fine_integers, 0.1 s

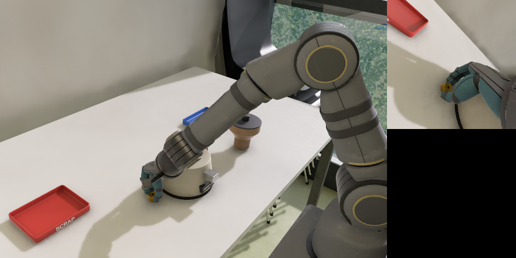R 486 100 758, 0 0 -100, 94 -34 0, 25, tips 13 21 104, 20 58 105, 5 59 105. Base. Camera 27 594 1334, 50 -71 -50, -79 -61 6
48649,10037,75812,-25695,-18070,17,2482,1282,2102,10396,1983,5813,10517,514,5875,10494,0,0,0

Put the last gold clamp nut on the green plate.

48620,9998,75579,-25692,-18076,0,1261,1332,2665,10293,1933,5439,10423,514,5565,10400,0,2,-1
